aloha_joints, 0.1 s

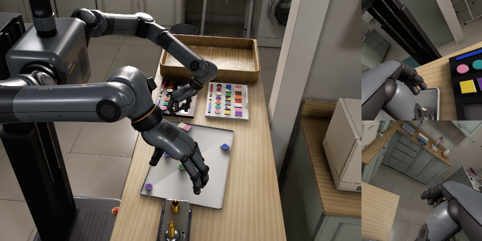R joints 40 123 -34 92 -71 63 -163, 503 -486 451, 0 0 -100, 94 -35 0, 96, tips 17 -13 122, 29 106 123, 6 107 125, -18 107 121. L joints 52 57 -62 94 109 -96 -113, 464 212 75, -1 -1 -100, 92 38 -2, 42, tips 16 -18 124, 26 -76 125, 6 -76 125, -13 -40 67. Torso joints 695. Base. Camera 534 -1025 1033, -4 77 -63, 100 7 2
[0.904, 0.997, -1.075, 1.647, 1.900, -1.671, -1.972, 0.44, 0.016, -0.018, 0.124, 0.026, -0.076, 0.125, 0.006, -0.076, 0.125, -0.013, -0.040, 0.067, 0.700, 2.154, -0.586, 1.603, -1.232, 1.102, -2.839, 1.00, 0.017, -0.013, 0.122, 0.029, 0.106, 0.123, 0.006, 0.107, 0.125, -0.018, 0.107, 0.121, 0.695, 0.000, 0.000, 0.000]

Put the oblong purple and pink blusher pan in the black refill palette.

[0.892, 0.931, -1.060, 1.704, 1.905, -1.574, -1.761, 0.43, 0.016, -0.018, 0.124, 0.026, -0.076, 0.125, 0.006, -0.076, 0.124, -0.013, -0.041, 0.067, 0.699, 2.153, -0.585, 1.603, -1.233, 1.102, -2.839, 1.00, 0.017, -0.013, 0.122, 0.029, 0.106, 0.124, 0.006, 0.107, 0.125, -0.018, 0.107, 0.121, 0.695, 0.000, 0.000, 0.000]
